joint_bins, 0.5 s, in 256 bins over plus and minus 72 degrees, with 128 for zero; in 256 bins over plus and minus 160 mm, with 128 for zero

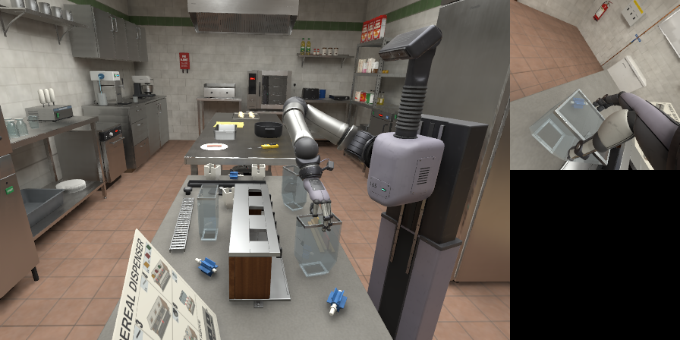R joints 125 38 61 121 -61 -36 -14, 383 48 176, 0 0 -100, 15 99 0, 77, tips 13 -5 105, 20 84 105, 5 84 105, -9 34 56. Torso joints 736. Base. Camera 823 628 563, -36 -87 -33, -92 38 2

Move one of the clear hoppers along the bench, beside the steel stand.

128 128 127 128 127 130 128 243 128 128 128 128 128 128 128 128 128 128 128 128 128 128 128 128
